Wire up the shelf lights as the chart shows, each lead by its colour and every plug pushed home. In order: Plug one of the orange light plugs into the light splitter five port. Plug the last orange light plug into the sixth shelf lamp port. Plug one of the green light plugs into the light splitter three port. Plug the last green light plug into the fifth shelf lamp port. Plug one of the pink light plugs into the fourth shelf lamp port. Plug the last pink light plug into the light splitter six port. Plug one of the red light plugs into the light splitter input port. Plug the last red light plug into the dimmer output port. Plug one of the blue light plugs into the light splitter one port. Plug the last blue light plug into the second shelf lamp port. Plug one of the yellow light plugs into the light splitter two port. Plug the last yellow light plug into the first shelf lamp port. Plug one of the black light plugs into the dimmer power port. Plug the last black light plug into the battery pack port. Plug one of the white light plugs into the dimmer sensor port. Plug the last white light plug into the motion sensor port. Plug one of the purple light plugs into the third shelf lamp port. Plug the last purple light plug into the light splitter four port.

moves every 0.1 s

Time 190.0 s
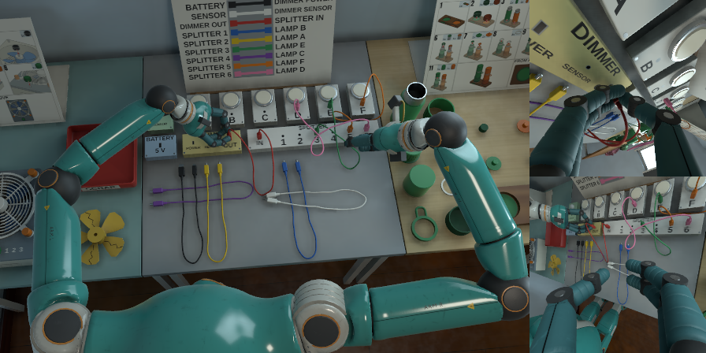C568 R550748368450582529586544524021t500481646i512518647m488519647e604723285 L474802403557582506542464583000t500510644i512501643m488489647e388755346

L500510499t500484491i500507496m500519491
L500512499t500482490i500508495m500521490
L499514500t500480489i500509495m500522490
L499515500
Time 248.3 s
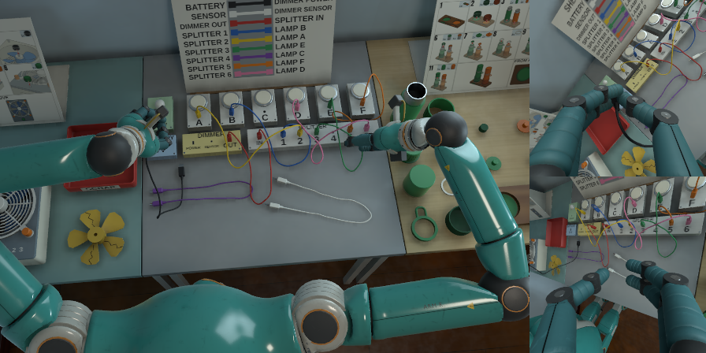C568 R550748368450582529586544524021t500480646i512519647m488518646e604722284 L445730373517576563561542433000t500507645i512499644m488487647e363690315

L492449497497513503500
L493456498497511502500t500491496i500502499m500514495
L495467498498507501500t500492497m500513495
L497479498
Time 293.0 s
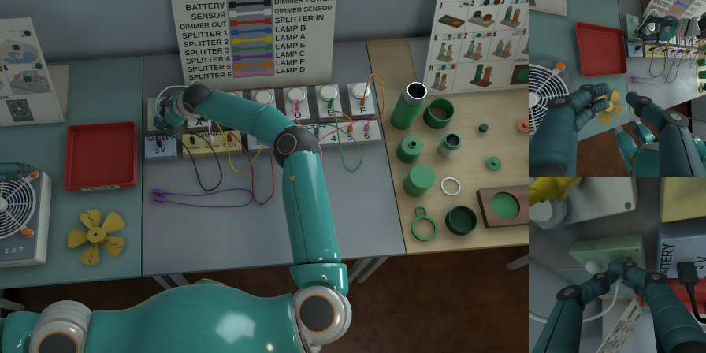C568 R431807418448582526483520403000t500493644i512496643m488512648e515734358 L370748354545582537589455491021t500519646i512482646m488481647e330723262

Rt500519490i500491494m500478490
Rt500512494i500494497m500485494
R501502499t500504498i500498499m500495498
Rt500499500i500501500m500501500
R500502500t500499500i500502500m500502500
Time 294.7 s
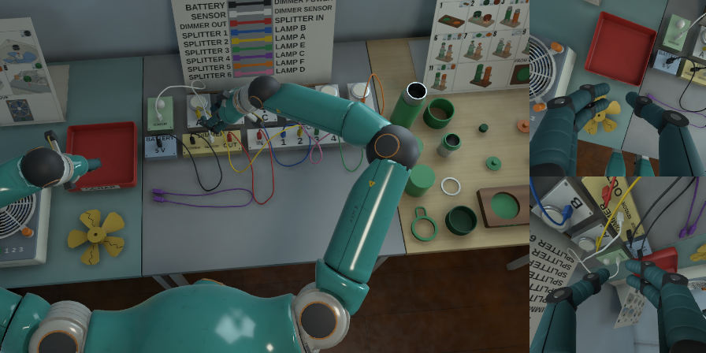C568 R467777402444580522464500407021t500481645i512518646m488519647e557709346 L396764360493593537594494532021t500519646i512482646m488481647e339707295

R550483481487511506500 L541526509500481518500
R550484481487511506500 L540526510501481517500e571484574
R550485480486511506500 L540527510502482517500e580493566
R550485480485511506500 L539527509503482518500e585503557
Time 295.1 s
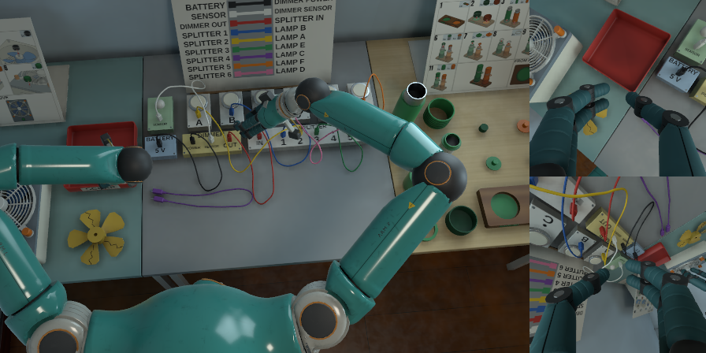C568 R492769392439578515448476418021t500480645i512518646m488519647e577709333 L415777364455585529577520560021t500519646i512482646m488481647e368700327

R550486481485512505500 L538529508504483519500
R550486481485512505500 L536530508505483519500
R549487481484512505500 L534532508505483519500e590524523
R549487481484511505500 L528535506506485519500e586525511
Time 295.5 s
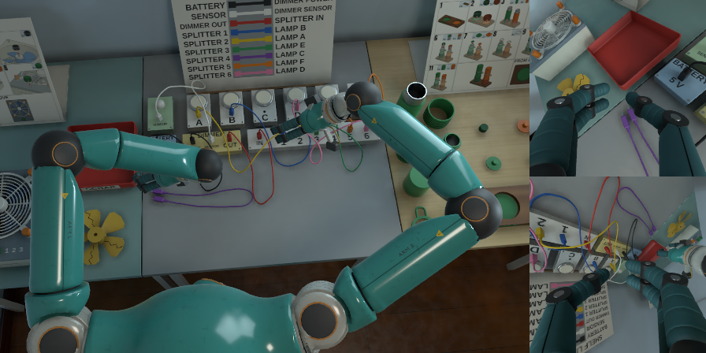C568 R513763383435576509438454437021t500480645i512518646m488519647e590712317 L429790368427565519550534580021t500519646i512482646m488481647e407708344

R549487481484512505500 L520538505506488517500e572534505
R549487481483512504500 L511539503503493510500e542535503
R547488482482512504500 L503535500
R542490484483511504500 L499526496
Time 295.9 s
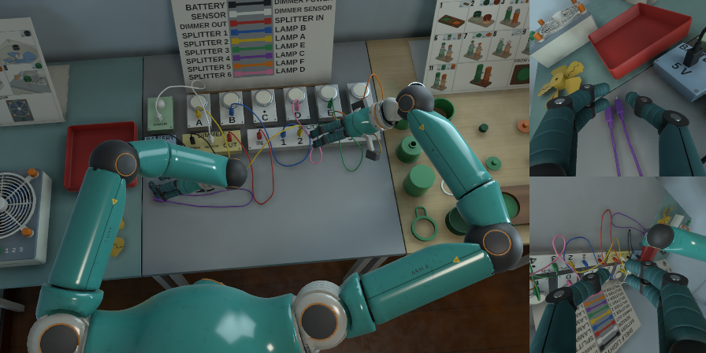C568 R532758376432573504432439459021t500480645i512518646m488519647e598715304 L433804368417555513538536585021t500519646i512482646m488481647e427723346

R536492486484510503500 L499517494
R527493490488508502500 L500508494
R517496494492505501500 L499503494
R508498497496502500500
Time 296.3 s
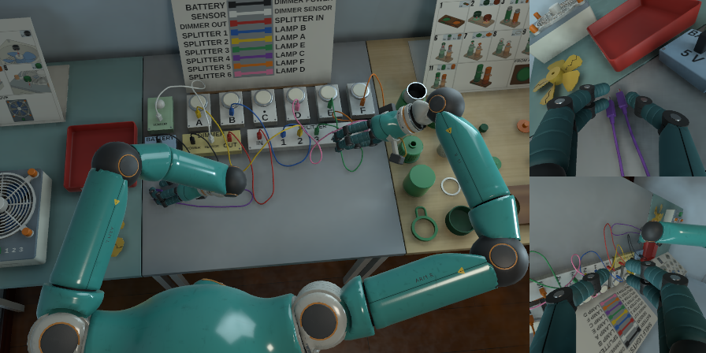C568 R544755371429571499431430480021t500480645i512518646m488519647e600717298 L432809366418555514539536585021t500519646i512482646m488481647e428725346

hold
hold
R500501501500500500500
L501500500501500500500
R500500500 L506501502505500499500
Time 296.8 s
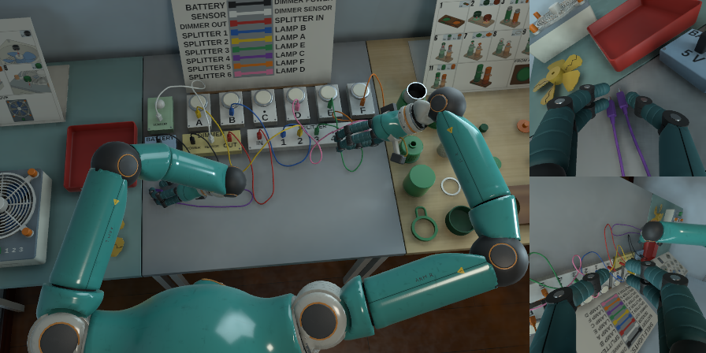C568 R545755371429571499431430481021t500480645i512518646m488519647e600717298 L432809366418555514539536585021t500519646i512482646m488481647e428725346

L512502504509500499500
L515502505510500499500
L515503504510501499500
L509505503
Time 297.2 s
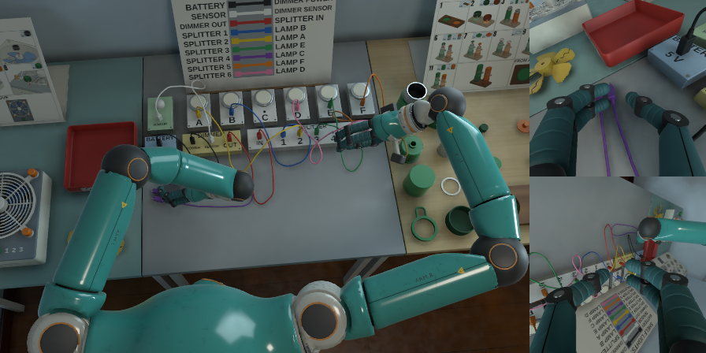C568 R545754371429571499431430481021t500480645i512518646m488519647e600717298 L438810368419554522539523589021t500519646i512482646m488481647e433726345

L503508501502500499500
L500508500
L499506500
L498503498
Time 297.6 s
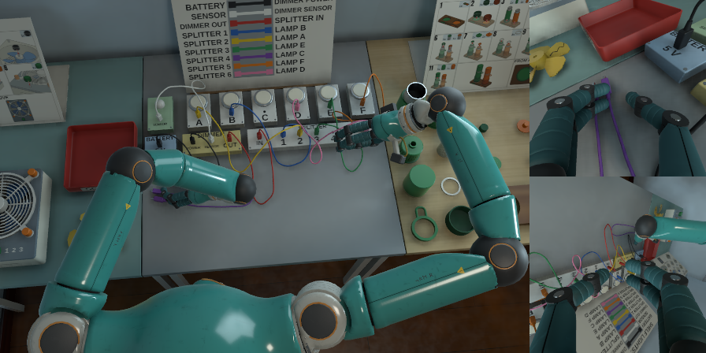C568 R545754371429571499431430481021t500480645i512518646m488519647e600717298 L439813368419554523540521589021t500519646i512482646m488481647e434729345

L496502495
L495501494
L495500494
L495500494
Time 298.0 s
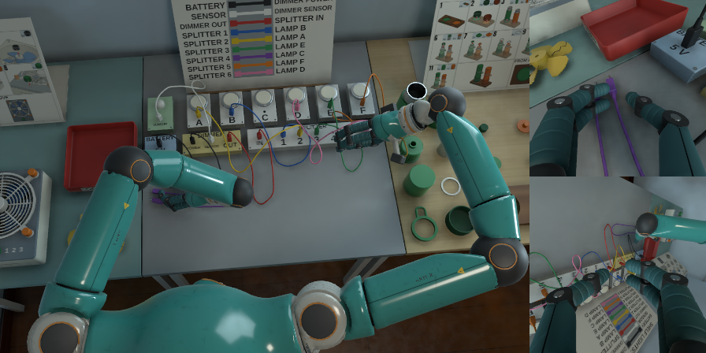C568 R545754371429571499431430481021t500480645i512518646m488519647e600717298 L437813366419554523540521589020t500519646i512482646m488482646e433728345

L494500495
L493500498
L493500501m500499501
L493500502
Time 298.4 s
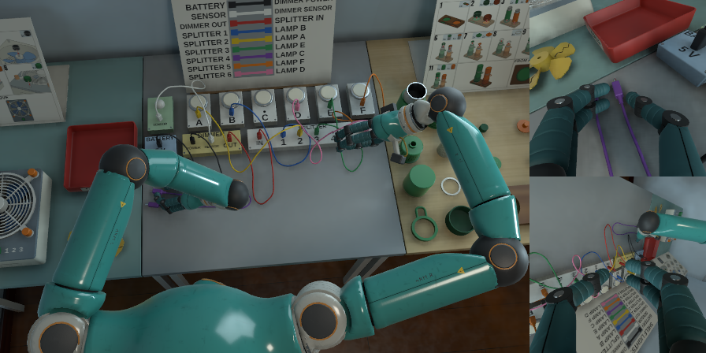C568 R545754371429571499431430481021t500480645i512518646m488519647e600717298 L435813364419554523540521589020t500519646i512482646m488482646e431727345

L493500502498500501500
L495499504491500502500
L499498505485500502500
L501498504489500501500
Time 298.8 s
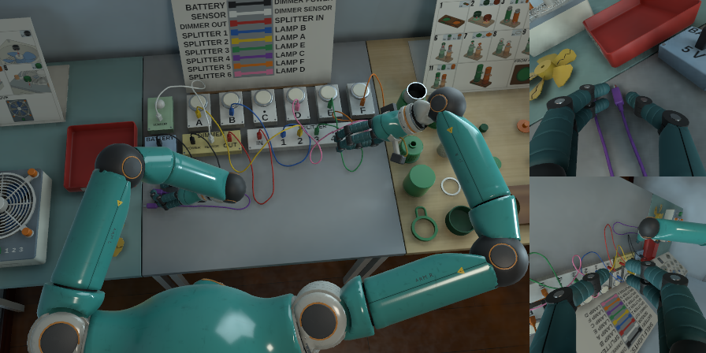C568 R545754371429571499431430481021t500480645i512518646m488519647e600717298 L432813366418555517539532586021t500519646i512482646m488481647e429728346

hold
Lt500501500
hold
L500501500t500496500i500504500m500505499
L499503500t500495500m500506499
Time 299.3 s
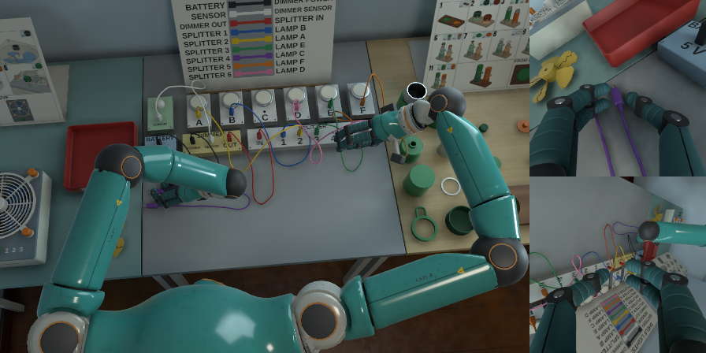C568 R545754371429571499431430481021t500480645i512518646m488519647e600717298 L433813366418555515539535585021t500519645i512482646m488481647e428728346

L499504500t500495500i500504500m500506500
L499504500t500495500i500505500m500505500
Lt500496500m500505500
Lt500496501i500505500m500506500
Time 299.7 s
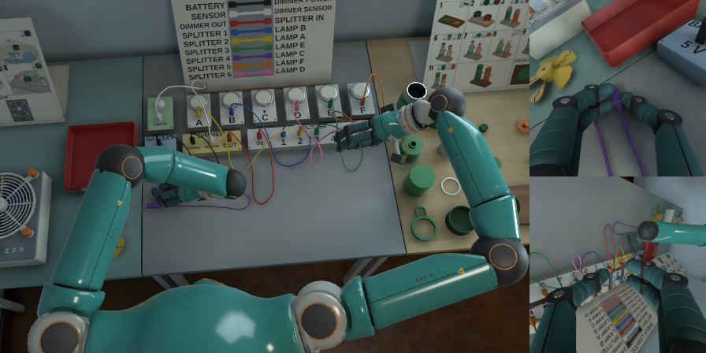C568 R545754371429571499431430481021t500480645i512518646m488519647e600717298 L432813367418555515539535585008t500512645i512487646m488487647e428729346

Lt500502500i500505500m500501499
Li500505500m500500499
Li500505500
Lt500497499i500502499m500504499
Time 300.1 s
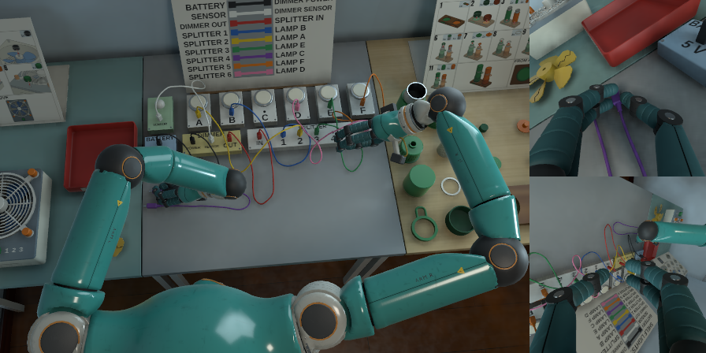C568 R545754371429571499431430481021t500480645i512518646m488519647e600717298 L432813366418555515539535585005t500512644i512493647m488487647e428729346

Lt500488496i500508496m500512496
Lt500479490i500514492m500519492
Lt500479488i500515492m500522490
L500500500t500481489m500523489
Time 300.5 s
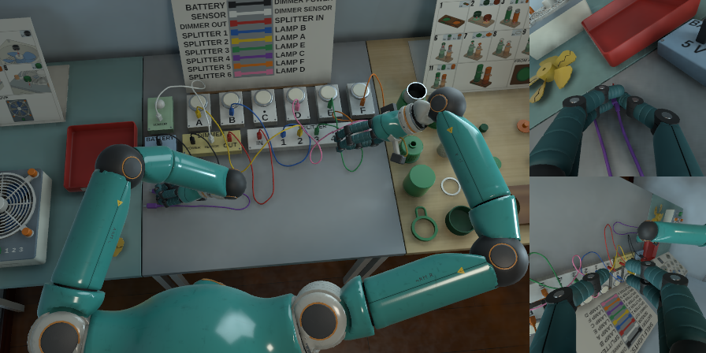C568 R545754371429571499431430481021t500480645i512518646m488519647e600717298 L432814366418555515539535585000t500507643i512500643m488487647e428729346

L500497500t500482490
L501488500t500484492i500507496m500522490
L502478501t500490496i500503499m500517493
L506467505503499498500t500495498i500499501m500513495
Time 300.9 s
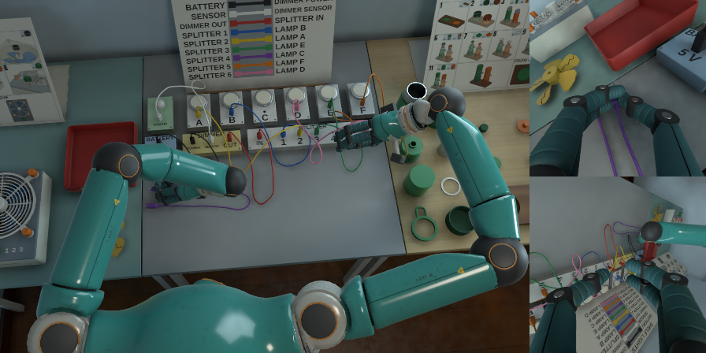C568 R545754371429571499431430481021t500480645i512518646m488519647e600717298 L433809367418555515539535585000t500507644i512501643m488487647e428725346

L511458509507497496500
L516456513513495492500
L520458516517494487500t500493497i500501499
L523463519520492484500e495469490
